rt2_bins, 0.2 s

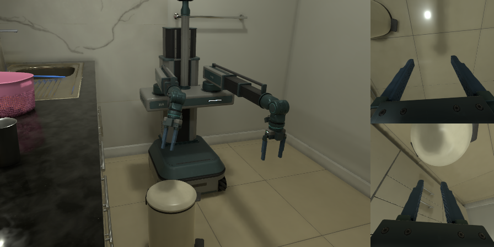R 619 -284 606, 31 -29 -90, 69 73 0, 37. L 793 170 583, 0 0 -100, 0 100 0, 80. Camera 1754 -562 1188, -89 28 -37, 30 95 2

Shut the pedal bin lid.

0 117 131 131 124 123 150 34 128 128 128 128 128 128 0
